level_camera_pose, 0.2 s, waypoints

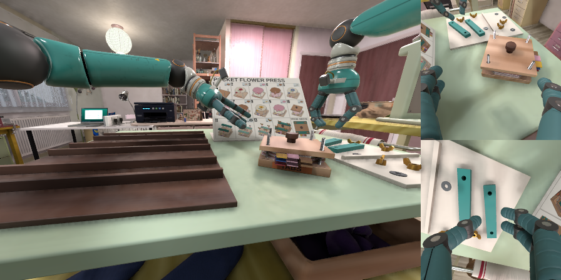R 367 46 431, 0 100 0, -49 0 87, 28, tips 0 -23 145, 12 22 146, -12 22 146. L 91 35 387, 81 55 -22, -29 3 -96, 126, tips 0 79 143, 12 -77 144, -12 -77 144. Base. Camera 924, 0 23 97, 100 0 0
R592511358500600500451500587028t500500500i500500500m500500500 L523509347581555478471503404126t500500500i500500500m500500500 B500500500

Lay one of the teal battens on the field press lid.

R592514358501600500452501588030t500498500i500501500m500501500 L516509344582545465458506409126
